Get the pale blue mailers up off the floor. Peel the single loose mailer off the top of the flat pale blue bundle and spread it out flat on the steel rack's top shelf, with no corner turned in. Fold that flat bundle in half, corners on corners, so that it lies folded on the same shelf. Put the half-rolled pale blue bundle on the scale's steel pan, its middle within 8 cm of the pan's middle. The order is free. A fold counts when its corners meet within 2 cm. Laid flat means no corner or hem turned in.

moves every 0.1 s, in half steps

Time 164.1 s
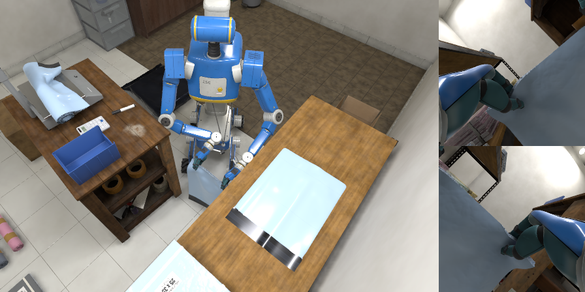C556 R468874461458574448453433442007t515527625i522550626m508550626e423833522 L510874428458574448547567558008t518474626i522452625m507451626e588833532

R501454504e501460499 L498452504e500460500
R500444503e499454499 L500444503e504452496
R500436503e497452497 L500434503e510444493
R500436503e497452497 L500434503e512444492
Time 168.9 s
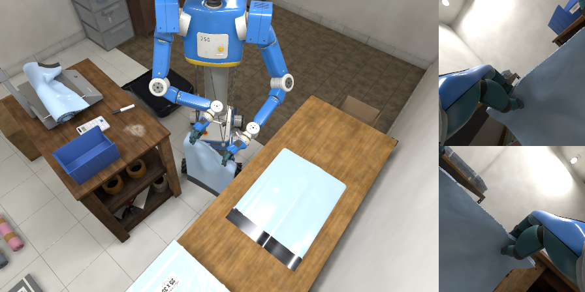C556 R469805461458575448453433442007t515527625i522550626m508550626e423763522 L510805428458574448547567558008t518474626i522452625m507451626e587763532

hold
hold
hold
hold
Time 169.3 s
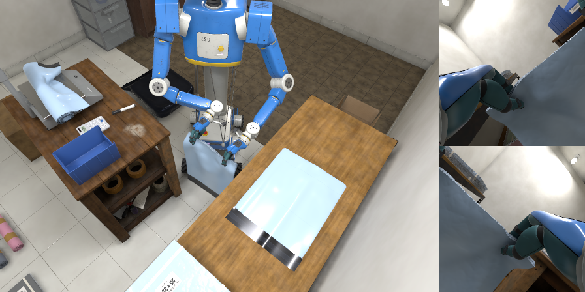C556 R469805461458575448453433442007t515527625i522550626m508549626e423763522 L510805428458574448547567558008t518474626i522452625m507451626e587763532

hold
hold
hold
hold
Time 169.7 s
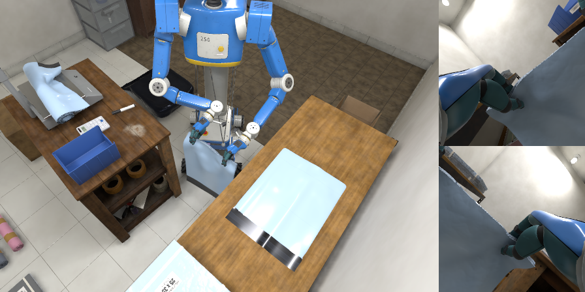C556 R469805461458575448453433442007t515527625i522550626m508550626e423763522 L510805428458574448547567558008t518474626i522452625m507451626e587763532

hold
hold
hold
hold
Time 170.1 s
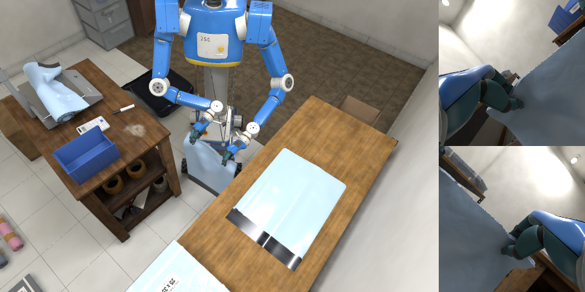C556 R469805461458575448453433442007t515527625i522550626m508549626e423763522 L510805428458574448547567558008t518474626i522452625m507451626e587763532

hold
hold
hold
hold
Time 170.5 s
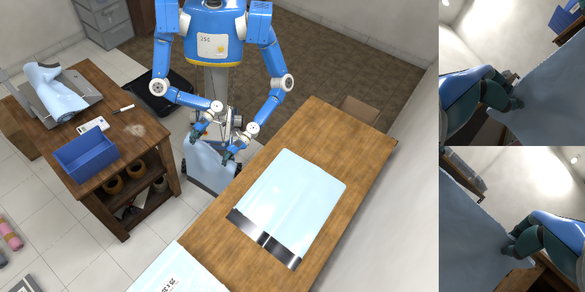C556 R469805461458575448453433442007t515527625i522550626m508550626e423763522 L510805428458574448547567558008t518474626i522452625m507451626e587763532

hold
hold
hold
hold
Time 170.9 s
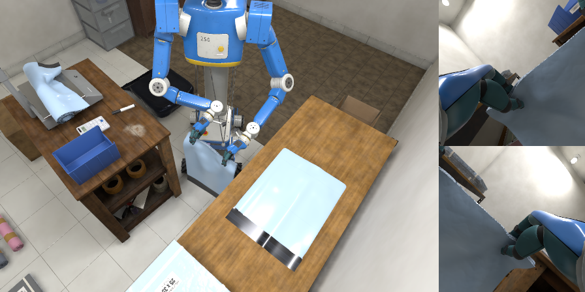C556 R469805461458575448453433442007t515527625i522550626m508550626e423763522 L510805428458574448547567558008t518474626i522452625m507451626e587763532

Le494504503
Le490508507
Le487512509
Le483514511
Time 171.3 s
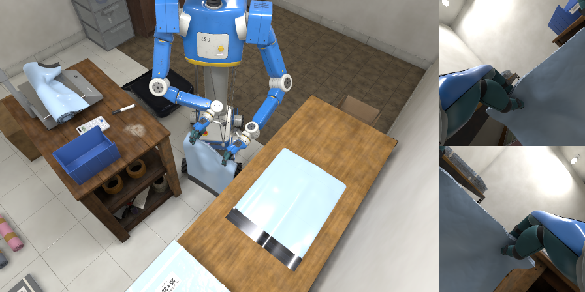C556 R469805461458575448453433442007t515527625i522550626m508550626e423763522 L510805428458574448547567558008t518474626i522452625m507451626e586765534

Le475518518
L498490504e462524524
R498480504 L497478503e474518516
R497454503e488504508 L496454501e499502501
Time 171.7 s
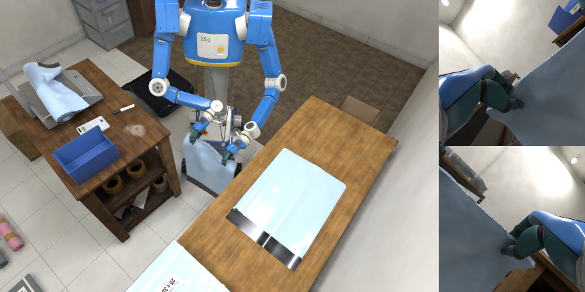C556 R469804461458575448453433442007t515527625i522550626m508549626e423763522 L510803428458575448547567558008t518474626i522452625m507451626e580769538

R494426497e485506516 L494424497e504498496
R493404496e484508521 L492402497e481508504
R492392494e487506515 L490390495
R492388497e492506512 L490388495
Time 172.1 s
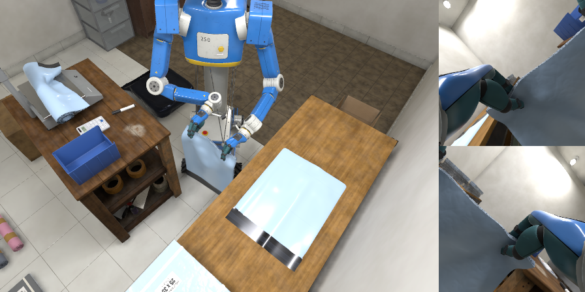C556 R467786459458575448453434442007t515527625i522550626m508549626e420764526 L508786426458574448547567558008t518474626i522452625m507451626e578770538

R490388495e498504507 L492388494
R492388494e508506506 L492386494
R495388494e521510511 L492386494
R496388496e535516517 L490386495
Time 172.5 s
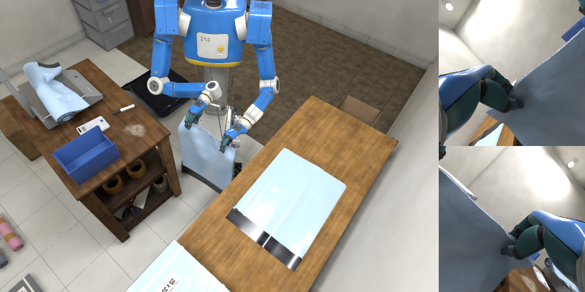C556 R466765458458575449453434442007t515527625i522550626m508549626e421765528 L507765424459575448547567558008t518474626i522452625m507450626e572771535

R493388496e545518519 L492386497
R490388493e548512507 L490386498
R488388490499498501500e550506497 L490386501
R485390487499496501500e539494477 L490386504500498500500
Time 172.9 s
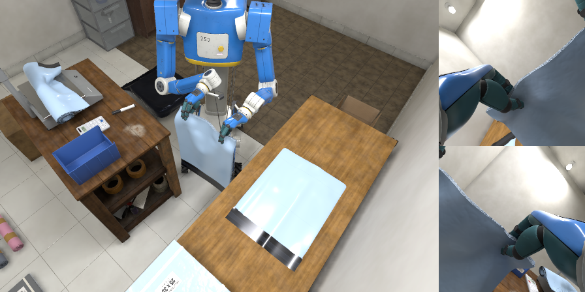C556 R463745455458575449453434441007t515527625i522550626m508549626e431768530 L505744423459575448547567558008t518474626i522451625m507450626e569768525

R482392484500490500500 L490388510503490500500
R478394479501478499500 L490392512504478499500
R471394475506468497500e482466448 L487394518506468497500e450476443
R466396472506464497500e468456442 L484398521507464496500e464462432
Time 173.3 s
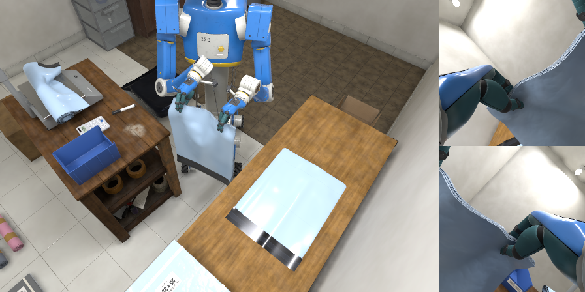C556 R459725449468577446462437433007t516527626i522550626m508549625e433764522 L504725424468577445538564567008t516474626i522452625m507450626e562764514

R464394468507462496500e470452438 L484396523507464496500e464450424
R466398466507464496500e481450441 L486398524509464497500e470436415
R466398463507464496500t502538485e479444440 L488398525509464497500e469422411
R467400465507464496500e475436441 L489398527509464495500e462412412
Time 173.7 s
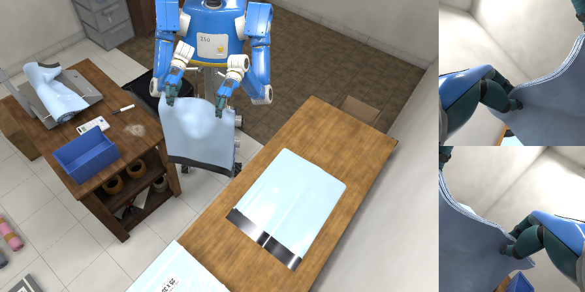C556 R452707441483581444479442422007t518526626i522550625m508548625e428754510 L502707428483581444521559578008t514474626i522453625m507450626e556753499

R467404468507466496500e479436443 L491402525509466495500e450412423
R471416475506470497500e483442453 L489414524507470496500t505460484e454416436
R479436484503478497500e480454467 L492438518506478497500e473432454
R490462495501488499500e482472484 L497464511e492460474
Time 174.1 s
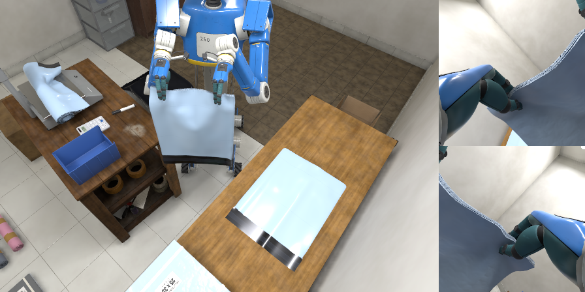C556 R447693435495584445493445417007t519526626i522550625m507547625e424742500 L500693430495584446508555583008t513474626i521453624m507450626e548737486

L503484509500496500500
hold
hold
R503492506
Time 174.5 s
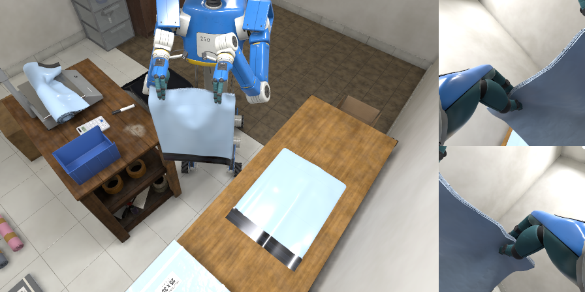C556 R448693435496584446493445416007t519526626i522549625m507547625e423741500 L500693431495584445507555583008t513474626i521453624m507450626e548735485

hold
hold
hold
hold
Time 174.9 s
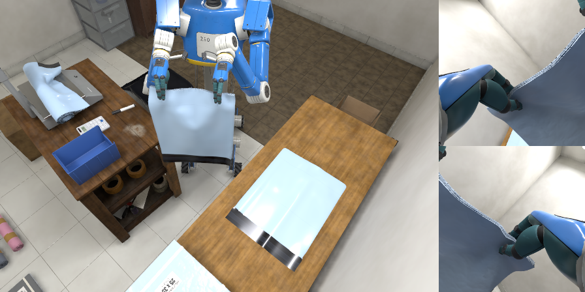C556 R447693435496584446493445417007t519526626i522550625m507547625e423741500 L500693431496584445507555583008t513474626i521453624m507450626e548735485

hold
hold
hold
hold
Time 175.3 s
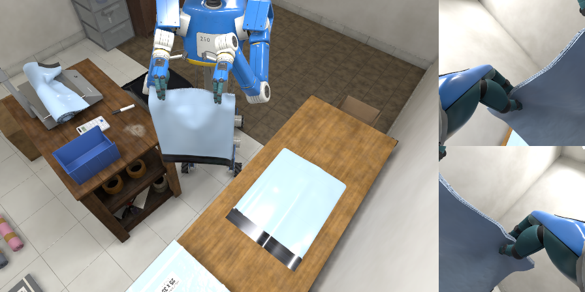C556 R447693435496584446493445417007t519526626i522550625m507547625e423741500 L500693431496584445507555583008t513474626i521453624m507450626e548735485

hold
hold
hold
hold
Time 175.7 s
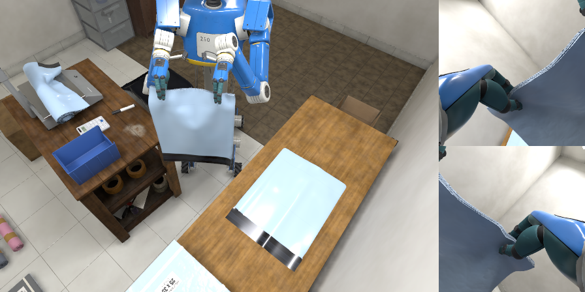C556 R448693435496584446493445417007t519526626i522549625m507547625e423741500 L500693431496584445507555583008t513474626i521453624m507450626e548735485

hold
hold
hold
hold
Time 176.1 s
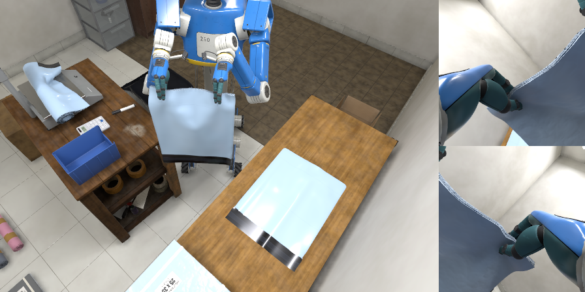C556 R447693435496584446493445417007t519526626i522550625m507547625e423741500 L500693431496584445507555583008t513474626i521453624m507450626e548735485

hold
hold
hold
hold
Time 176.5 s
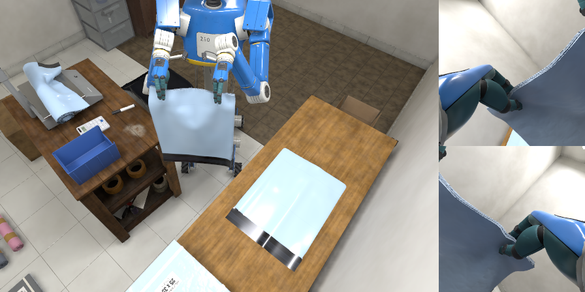C556 R447693435496584446493445417007t519526626i522549625m507547625e423741500 L500693431496584445507555583008t513474626i521453624m507450626e548735485

hold
hold
hold
hold
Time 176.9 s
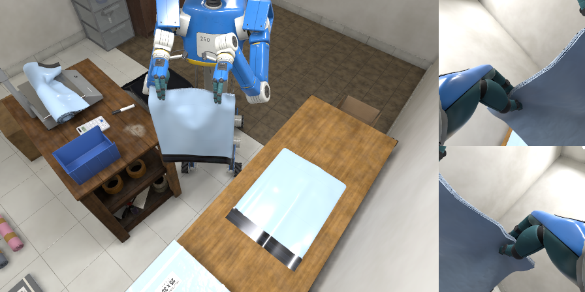C556 R447693435496584446493445417007t519526626i522550625m507547625e423741500 L500693431496584445507555583008t513474626i521453624m507450626e548735485

hold
hold
hold
hold
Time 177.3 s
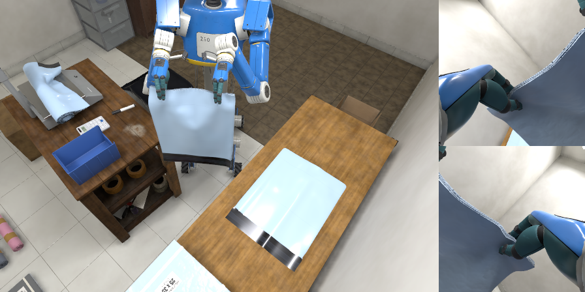C556 R447693435496584446493445417007t519526626i522550625m507547625e423741500 L500693431496584445507555583008t513474626i521453624m507450626e548735485

hold
hold
hold
hold
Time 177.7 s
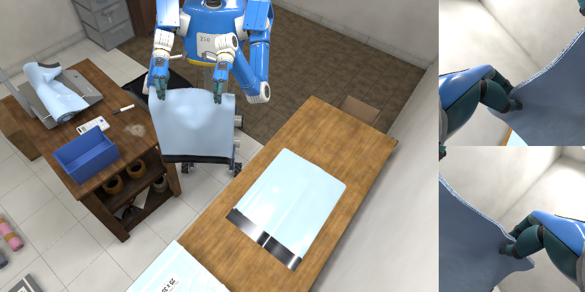C556 R447693435496584446493445417007t519526626i522550625m507547625e423741500 L500693431496584445507555583008t513474626i521453624m507450626e548735485

hold
hold
hold
hold
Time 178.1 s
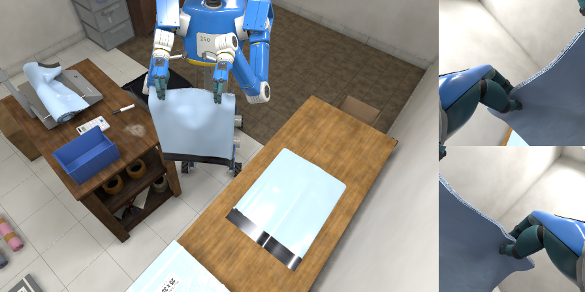C556 R447693435496584446493445417007t519526626i522549625m507547625e423741500 L500693431496584445507555583008t513474626i521453624m507450626e548735485

hold
hold
hold
hold
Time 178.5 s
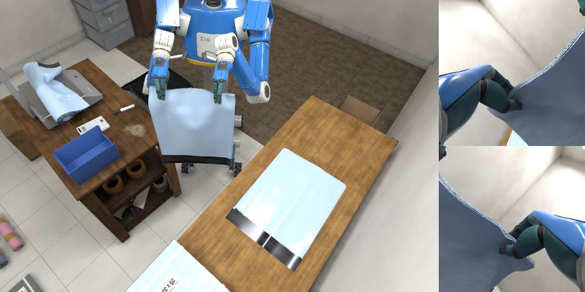C556 R447693435496584446493445417007t519526626i522550625m507547625e423741500 L500693431496584445507555583008t513474626i521453624m507450626e548735485

hold
hold
hold
hold
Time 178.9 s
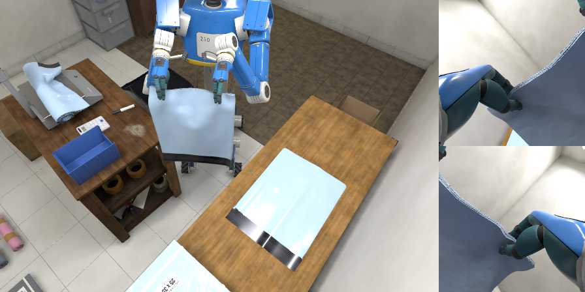C556 R447693435496584446493445417007t519526626i522549625m507547625e423741500 L500693431496584445507555583008t513474626i521453624m507450626e548735485

B496497508
B490492523
B482486541
L500486514 B476481555
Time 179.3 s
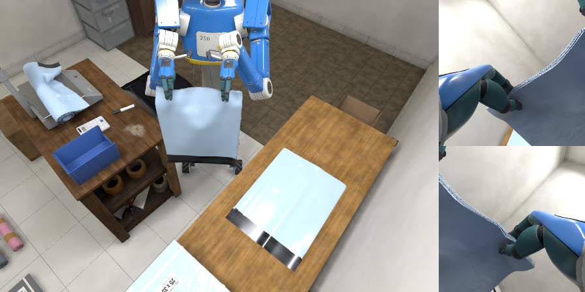C556 R456694436500584446500446416007t520526626i522549625m507546624e425741499 L509693436500584446500554584008t512474626i521453624m507450626e551735493

B471477565
B470476570
B471477568
B473479562
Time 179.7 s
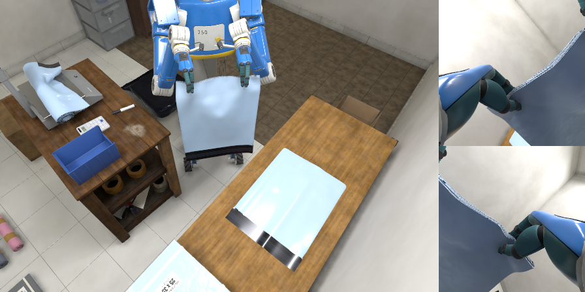C556 R476693445510584446516445418007t521526626i521549625m507546624e433741500 L528692455510583446484555582007t511474626i521454624m507449626e558735517

Rm498493496 B478483550
Ri497478489 B484488536
B492494518
B497499511
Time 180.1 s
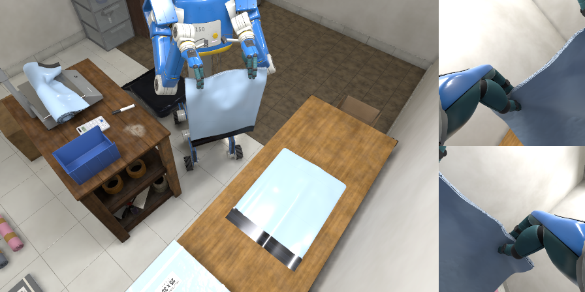C556 R483693450515584447523445420006t522526626i521549625m507545624e437741501 L534692464515583447477555580007t510474626i521454624m507449626e559735531

B498501517
B496500530
B494500544
L502486514500500500500 B491500555
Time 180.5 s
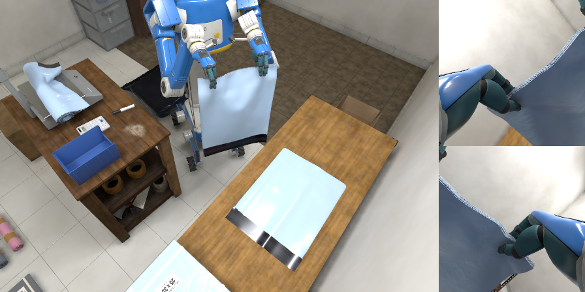C556 R498693452520584449531446422006t522526626i521549625m507545624e445741499 L548693471520584449469555578007t509474626i521454624m507449626e565735540

B489501564
Lt509460485 B488500572
B488500577
Rt496539485 B488500580
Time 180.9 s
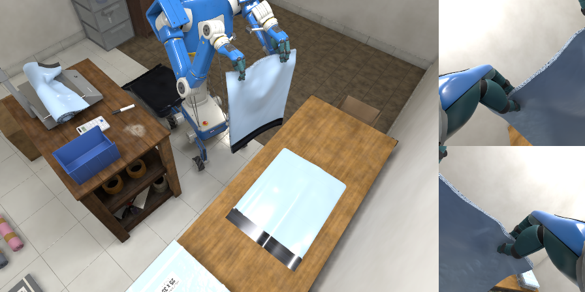C556 R528693465530584455547445430006t524526626i521549625m507544623e465741500 L572693494530584455454554570007t508474625i521455624m507449626e574735563

B488500578
B489500574
B489500568
L493492504 B491500559
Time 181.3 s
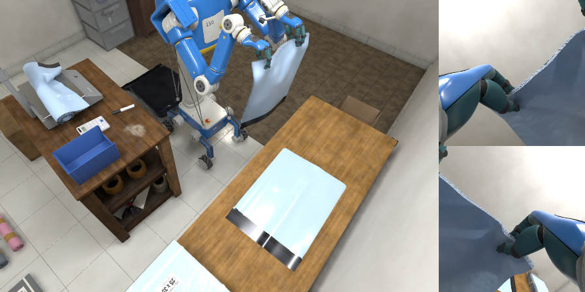C556 R554693483539584462560445441005t525526626i521549625m506543623e486741504 L591693520539584462440554559006t506474625i521456623m507449626e579735589

B492500549
Rt494539485 B495500536
B496500522
Lt513460485 B500500509
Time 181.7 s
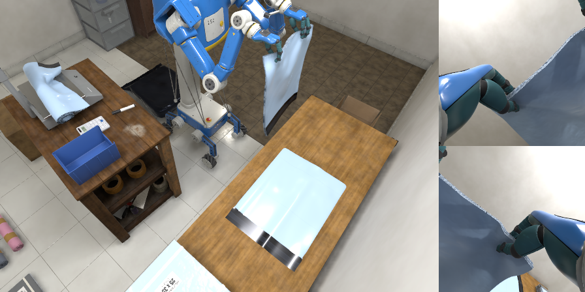C556 R564693492542584465565445447005t526526626i521549625m506543623e496741508 L598693533542584465435555553006t505474625i521456623m507449626e579735602

B509500501
B523500499
B538500499
B549500499
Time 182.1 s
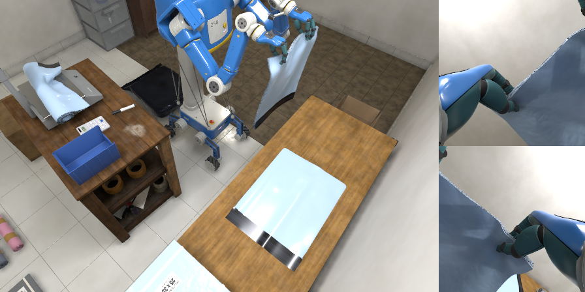C556 R571692485543583465565445447005t526526626i521549625m506543623e502741503 L604692526543584465436555553006t505474625i521456623m507449626e585735597

B558500500
B563500500
B565500500
B561500499
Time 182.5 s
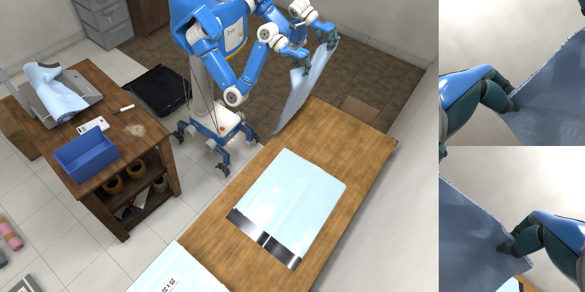C556 R592693468542584465565445447005t526526626i521549625m506543623e522741487 L626693509542584466435554553006t505474625i521456623m507449626e605735582

B553500499
B544500500
B531500500
B515500500
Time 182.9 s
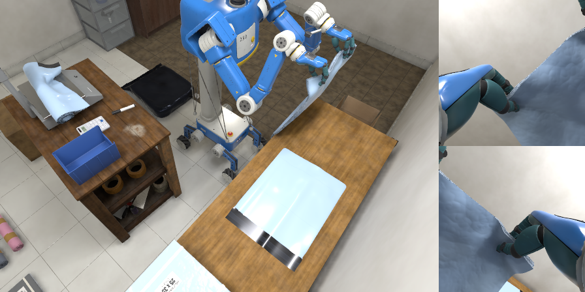C556 R605694457542584466565446447005t526526626i521549625m506543623e536741475 L639693498542584466435554554006t505474625i521456623m507449626e619735570

hold
hold
hold
hold
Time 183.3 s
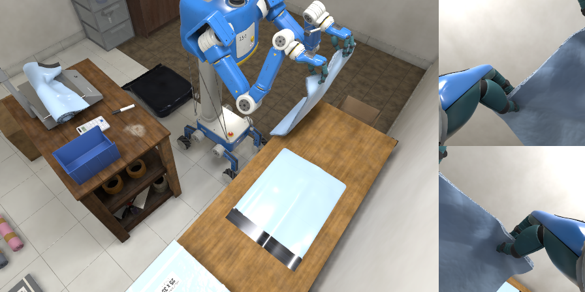C556 R603692459543583465565445447005t526526626i521549625m506543623e537741474 L637692499542584465435555553006t505474625i521456623m507449626e620735569

hold
hold
hold
R493492507
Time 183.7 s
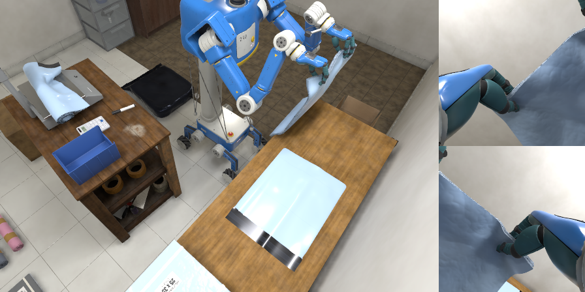C556 R604693458542584465565445447005t526526626i521549625m506543623e537741474 L638693499542584466435554553006t505474625i521456623m507449626e620735569

hold
hold
hold
hold
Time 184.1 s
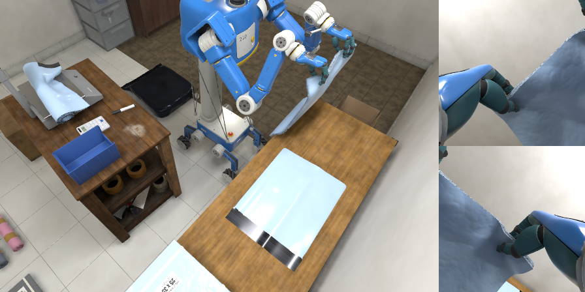C556 R604693458542584465565445447005t526526626i521549625m506543623e536741475 L638693499542584466435554553006t505474625i521456623m507449626e620735569

R512504492 L512506492
R531518477501500501500 L529518478501500501500
R547532462 L547534462503500503500
R555536457503500503500 L555538457
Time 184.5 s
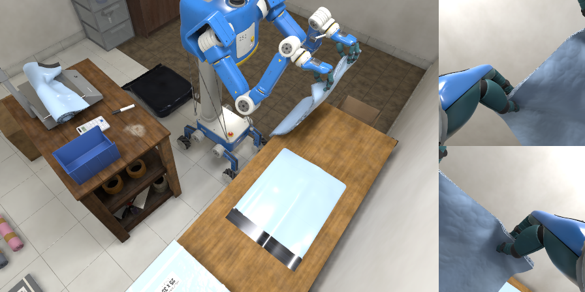C556 R611699453541585466565447446005t526526626i521549625m506543623e536742475 L645698493541585466434553554006t505474625i521457623m507449626e619737570

R558540454 L558542454503500503500
R557538455501500501500 L557538455
R554538455501500501500 L554538455501500501500
R554540455503500503500 L554540455501500501500
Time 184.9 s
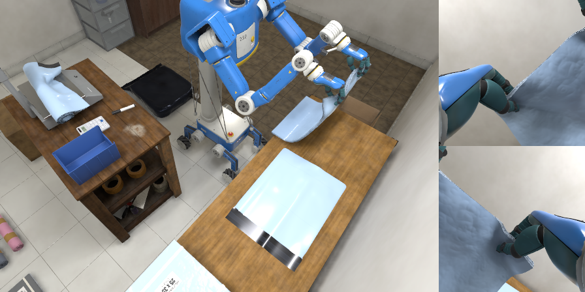C556 R623708443539586467566449445005t526526626i521549625m506543623e535743476 L657708483539586468433551555006t505474625i521457623m507449626e619738571

R554540455 L555542457
R555542457503500500500 L555542457500502503500
R555544457503500500500 L555544457
R554544458501500501500 L552544457501500501500
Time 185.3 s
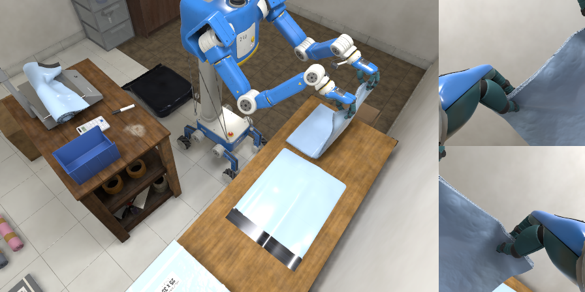C556 R635718433538587469567451444005t526526626i521549625m506543622e537742476 L668718474538587468433549555006t505474625i521457623m507449626e618737569

R551546458 L551544458501500501500
R551548458501500501500 L550546456501500501500e512470489
R551548458 L551546458501500501500e519460491
R550546459 L552546459501500501500e513458482
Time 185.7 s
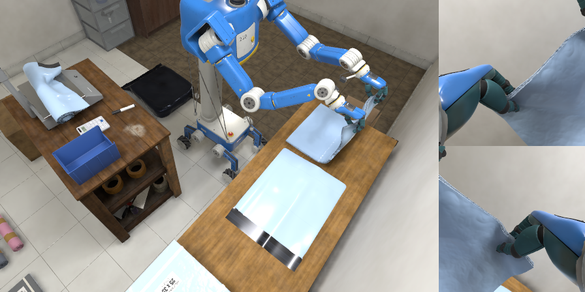C556 R646729424537588469568452444005t526526626i521549625m506543622e541738476 L679729465537588470432547556006t505474625i521457623m507449626e620732567

R544540465500500500500 L546538465e502462473
R536534472501500501500 L536532472
R520516484 L519514485500500500500
hold
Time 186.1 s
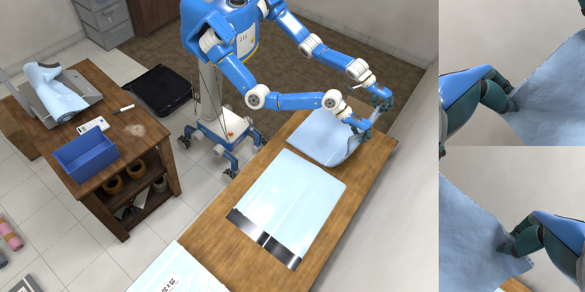C556 R653737418536589470568453443005t526526626i521548625m506543622e545733476 L686736459536588470432547556006t505474625i521457623m507449626e620727563

hold
hold
hold
hold
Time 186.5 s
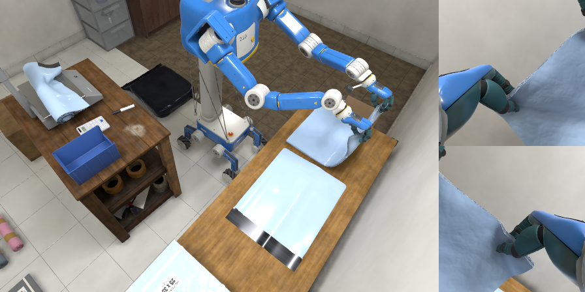C556 R652736418536588470568453443005t526526626i521549625m506543622e545733476 L686736459536588470432547556006t505474625i521457623m507449626e620726562

hold
L497490506
L496488507
hold
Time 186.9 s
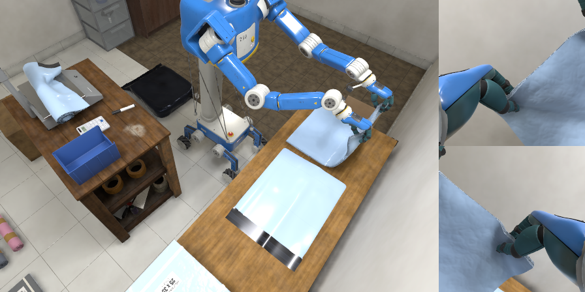C556 R652736418536588470568453443005t526526626i521549625m506543622e545733476 L686735459536588470432547556006t505474625i521457623m507449626e620726563

hold
hold
R481492518503500503500 L484494518503502503500
R466492534504500504500 L469494531505502506500
R453492546505500506500 L456494544507502507500
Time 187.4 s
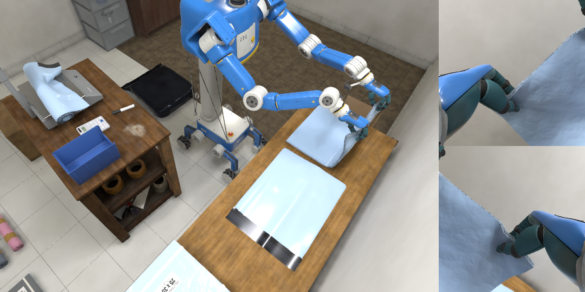C556 R649736422534589471568455443005t526526626i521548625m506542622e544736477 L683736463534590472431544558006t505474625i521457623m507449626e621729565

R449494551507502507500 L452494548507502507500
R446498553508502509500 L450498549508502509500
R446502553507502510500 L450502549508502509500
R446506550 L449506548
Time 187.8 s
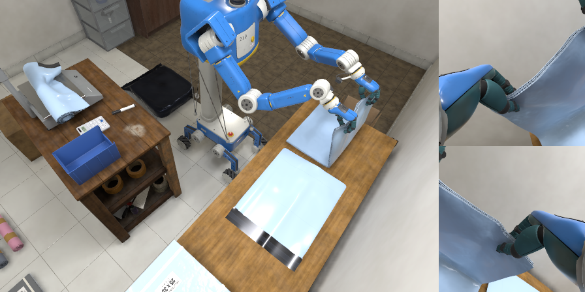C556 R638737431529592474570461440005t526526626i521548625m506542622e539743479 L673737472529592475430538560006t505474625i521457623m507449626e620736571

R446510548504500504500e463534502 L447510549503502503500
R445516549e458536501 L446512548
R446518548e457536507 L446514548
R450518544 L450514544
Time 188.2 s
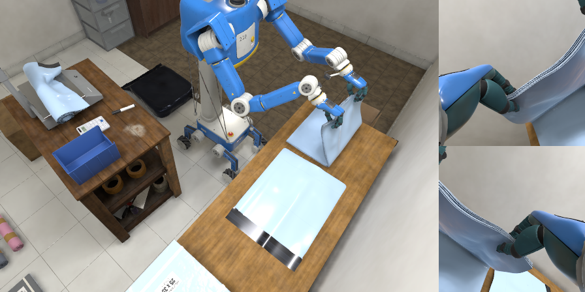C556 R628740440529592475570462440005t526526626i521549625m506542622e531751480 L663741480529593475430538561006t505474625i521457623m507449626e618745578

R458514537 L459512538
R474508525 L474504525
hold
hold
